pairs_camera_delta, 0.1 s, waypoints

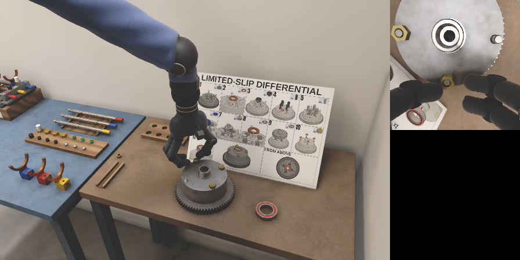R -10 91 997, 6 81 58, -92 27 -29, 24, tips 0 -27 160, 15 20 160, -15 20 160. Base. Camera 1524, -6 -82 -57

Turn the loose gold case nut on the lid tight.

position x=+10 y=+5 z=-9 rotation rx=-0.5 ry=-0.3 rz=-0.1 grip=-5 thumb thumb_x=+0 thumb_y=+4 thumb_z=-2 index index_x=+0 index_y=+0 index_z=+0 middle middle_x=+0 middle_y=+0 middle_z=+0 | base forward=+0 left=+0 turn_left=+0.0
